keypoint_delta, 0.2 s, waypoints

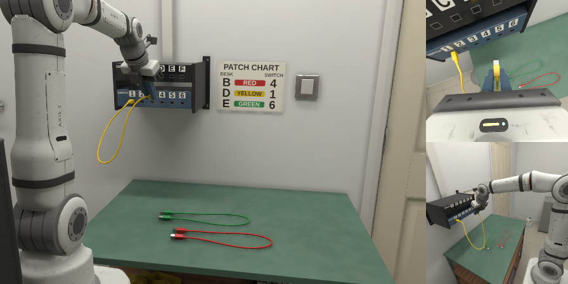R -197 146 1147, 18 84 51, 92 4 -39, 13. Base. Camera 1380, 0 25 97, 100 -1 0

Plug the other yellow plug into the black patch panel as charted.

R511469509499492508477490524
